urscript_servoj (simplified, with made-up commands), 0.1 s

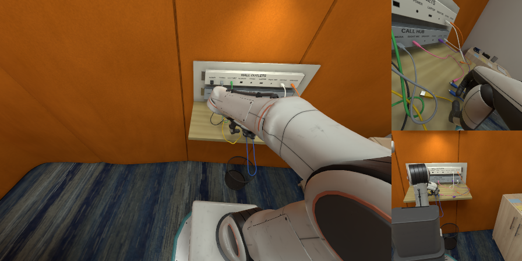R joints -15 -9 126 -69 83 94, 485 -46 901, 12 -6 -99, 13 -99 7, 4, tips 24 48 155, 26 85 157, 9 61 105, -14 57 94, -30 56 85. Torso joints 353. Base. Camera 19 162 1418, 67 4 -74, 7 -100 0
servoj([-0.2656, -0.1523, 2.1934, -1.1992, 1.4500, 1.6488])
rq_move(248)
set_thumb([0.024, 0.048, 0.155])
set_index([0.026, 0.085, 0.157])
set_middle([0.009, 0.061, 0.105])
set_ring([-0.014, 0.057, 0.094])
set_little([-0.030, 0.056, 0.085])
set_torso([0.353])
set_base([0.000, 0.000, 0.0000])

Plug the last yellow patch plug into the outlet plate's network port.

servoj([-0.2416, -0.1717, 2.2029, -1.1666, 1.3316, 1.5369])
set_index([0.025, 0.085, 0.157])
set_little([-0.030, 0.056, 0.084])
